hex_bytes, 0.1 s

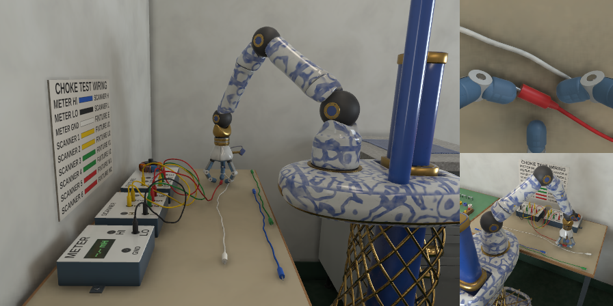R -23 401 1314, 0 100 -1, -10 -1 -99, 38, tips 0 -27 133, 24 13 133, -23 14 132. Base. Camera 1210, 1 21 98, 100 -3 0

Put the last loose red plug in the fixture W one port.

7FE7FF81D800800800BBB800800800800800800800800800800800800
